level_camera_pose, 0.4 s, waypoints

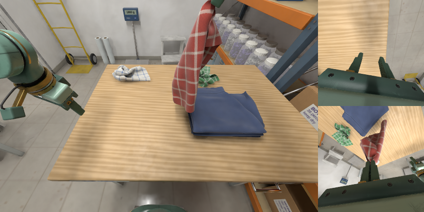R 119 40 312, -21 91 36, -52 21 -83, 3. L -287 309 247, 0 99 17, -94 -6 33, 47. Base. Head 0 50. Camera 1251, 0 77 64, 100 0 0
R530510328479591536448521417003 L428577312500599517406494533047 B500500500 E500500

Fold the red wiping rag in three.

R530510328479591536448521417005 B502582499
